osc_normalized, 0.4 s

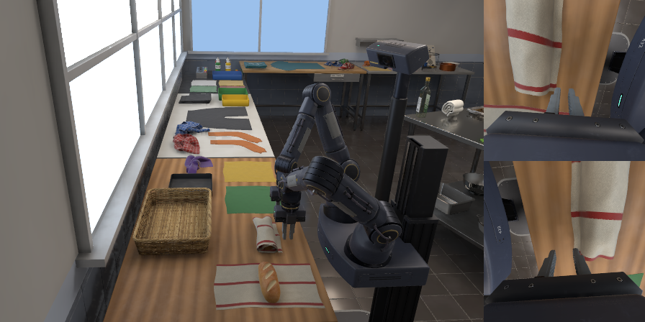R 319 -132 61, 0 0 -100, 100 0 0, 33. L 327 28 61, 0 0 -100, -100 0 0, 15. Base. Camera 613 1289 905, -8 -92 -39, -100 7 2

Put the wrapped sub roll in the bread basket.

[0.150, 0.147, 0.139, 0.004, -0.001, -0.027, -0.21, -0.048, 0.221, 0.104, -0.010, 0.004, 0.010, 0.68, 0.000, 0.000, 0.000]
